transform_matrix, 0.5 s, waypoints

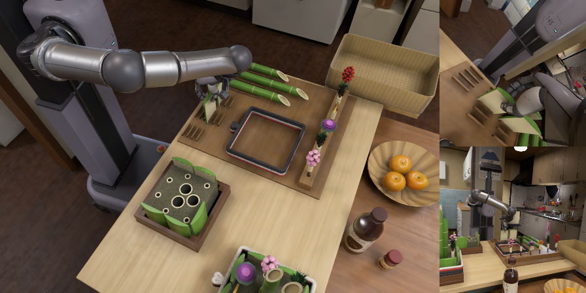R 427 4 99, 0 0 -100, -99 14 0, 19, tips 12 24 104, 20 56 105, 5 55 105, -9 34 55. Base. Camera 720 -624 851, -22 52 -83, 94 33 -4
matrix: -0.137 -0.991 0.000 0.427 -0.991 0.137 0.000 0.004 0.000 0.000 -1.000 0.099; gripper: 0.019; thumb: 0.012 0.024 0.104; index: 0.020 0.056 0.105; middle: 0.005 0.055 0.105; ring: -0.009 0.034 0.055
base: 0.000 0.000 0.000

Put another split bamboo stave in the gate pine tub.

matrix: -0.140 -0.990 0.000 0.427 -0.990 0.140 0.006 0.004 -0.006 0.001 -1.000 0.099; gripper: 0.006; thumb: 0.013 0.031 0.103; index: 0.020 0.048 0.106; middle: 0.005 0.047 0.104
